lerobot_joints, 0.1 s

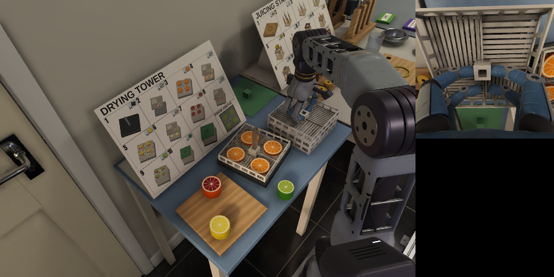R joints 40 3 104 0 73 -130, 637 -278 857, 1 0 -100, 0 100 0, 23, tips 19 -23 130, 18 16 130, -18 14 129, -18 -14 129. Torso joints 79. Camera 301 393 1538, 52 -44 -73, -71 -70 -9
{"j1.pos": 39.6, "j2.pos": 3.3, "j3.pos": 103.8, "j4.pos": 0.2, "j5.pos": 72.7, "j6.pos": -129.9, "grip.pos": 18, "thumb_x.pos": 18.6, "thumb_y.pos": -22.6, "thumb_z.pos": 130.2, "index_x.pos": 18.4, "index_y.pos": 16.1, "index_z.pos": 130.4, "middle_x.pos": -18.4, "middle_y.pos": 13.7, "middle_z.pos": 129.2, "ring_x.pos": -18.4, "ring_y.pos": -14.3, "ring_z.pos": 128.9, "t1.pos": 79.5}

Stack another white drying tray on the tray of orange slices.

{"j1.pos": 39.6, "j2.pos": 3.3, "j3.pos": 103.8, "j4.pos": 0.2, "j5.pos": 72.7, "j6.pos": -129.9, "grip.pos": 5, "thumb_x.pos": 18.6, "thumb_y.pos": -13.5, "thumb_z.pos": 125.7, "index_x.pos": 18.4, "index_y.pos": 2.8, "index_z.pos": 122.4, "middle_x.pos": -18.4, "middle_y.pos": 2.0, "middle_z.pos": 122.6, "ring_x.pos": -18.4, "ring_y.pos": -2.5, "ring_z.pos": 122.3, "t1.pos": 79.5}
